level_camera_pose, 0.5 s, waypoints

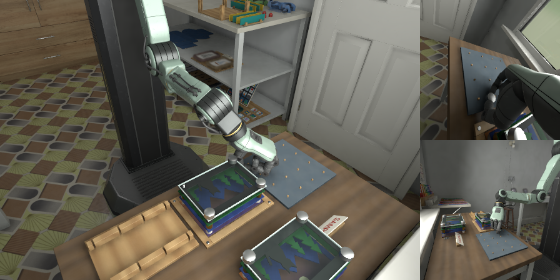R 137 577 594, 0 100 0, 100 0 -7, 9, tips 22 36 128, 24 75 130, 8 53 79, -13 49 70. Base. Camera 1304, 0 61 79, 100 -1 0
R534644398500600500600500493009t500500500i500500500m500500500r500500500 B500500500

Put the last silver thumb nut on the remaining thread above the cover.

R535632400500600500600500495000t500506498i501493497m500501498r500502498
